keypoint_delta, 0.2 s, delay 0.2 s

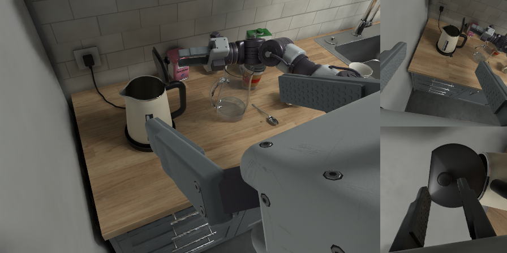R -19 453 666, -99 3 -16, -4 91 41, 39. L 36 137 137, -40 51 77, 89 0 46, 104. Camera 747, 2 75 66, 100 -3 0

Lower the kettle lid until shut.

R468500494500500500500500500 L500500500500500499500500499
